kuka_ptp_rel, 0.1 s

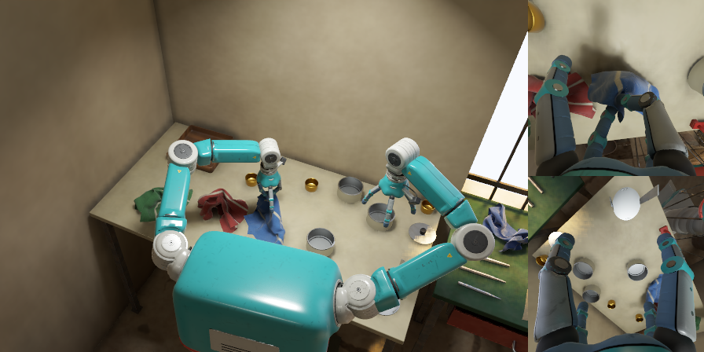R joints 109 82 -65 108 -58 110 147, 374 -306 340, 0 -1 -100, 0 100 -1, 126, tips 0 -73 123, 72 0 123, 0 72 123, -72 0 123. L joints 102 41 -87 87 -75 82 -1, 501 106 133, -1 0 -100, 42 -91 0, 0, tips 0 10 121, 75 0 122, 0 -2 124, -75 0 122. Torso joints 334. Base. Camera -679 -217 1460, 68 20 -71, 28 -96 0

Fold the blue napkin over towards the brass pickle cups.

L: PTP_REL {A1 -0.89, A2 -1.04, A3 -0.33, A4 -2.38, A5 -0.53, A6 -0.42, A7 -1.54}
